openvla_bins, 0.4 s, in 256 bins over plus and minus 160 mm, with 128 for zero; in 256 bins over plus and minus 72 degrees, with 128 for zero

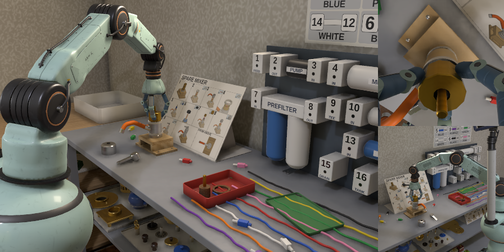R -139 -44 1562, 1 96 29, 78 18 -60, 45, tips 0 -30 145, 30 10 145, -23 19 145. Base. Camera 547, -1 -96 -29

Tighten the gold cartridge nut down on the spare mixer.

128 128 127 128 148 134 52 128 128 128 126 133 129 125 123 127 128 128 128
